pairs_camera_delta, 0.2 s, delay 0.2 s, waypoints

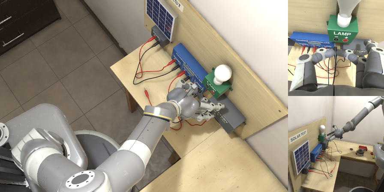R 204 -11 1171, 59 -29 75, 64 73 -23, 3, tips 0 -16 158, 30 93 177, 0 11 161, -30 93 177. Base. Camera 1388, 0 -30 -95

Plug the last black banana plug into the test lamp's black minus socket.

position x=+3 y=-4 z=+0 rotation rx=+0.0 ry=+2.3 rz=+5.6 grip=-3 thumb thumb_x=+0 thumb_y=+10 thumb_z=-7 index index_x=+0 index_y=+1 index_z=-1 middle middle_x=+0 middle_y=-14 middle_z=-8 ring ring_x=+0 ring_y=+0 ring_z=+0 | base forward=+0 left=+0 turn_left=+0.0
